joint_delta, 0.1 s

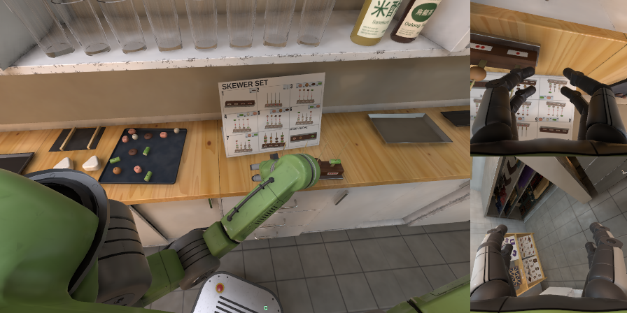R joints 47 -24 68 74 88 125 -8, 215 -616 100, -44 -61 -66, -1 74 -67, 126, tips 18 -74 147, 18 74 147, -18 74 147, -18 -74 147. L joints -38 -21 70 75 96 134 96, 493 50 96, 50 31 -81, -54 84 -1, 44, tips 18 30 147, 18 -30 147, -18 -30 147, -18 30 147. Torso joints 669. Base. Head 19 52. Camera 102 23 659, 58 21 -79, 33 -94 0

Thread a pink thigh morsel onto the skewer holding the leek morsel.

R500506481512501499501500t500500500i500500500m500500500r500500500 L557473524478428559539501t500500500i500499500m500500500r500500500 T504 B500500500 E500500
